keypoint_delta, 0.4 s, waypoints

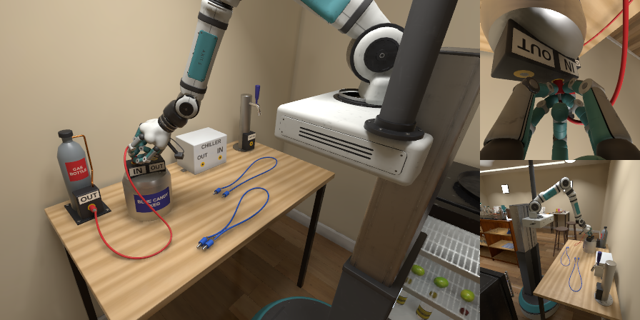R -323 379 767, -72 69 5, -65 -65 -38, 17, tips 0 -19 145, 20 -6 146, 7 7 144, 12 -17 93, -11 -3 144. Base. Camera 606, 2 45 89, 100 -5 0

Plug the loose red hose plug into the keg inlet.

R500499500505504504494493497t500499504i500500500m506509499r500500501l491498500 B500500500
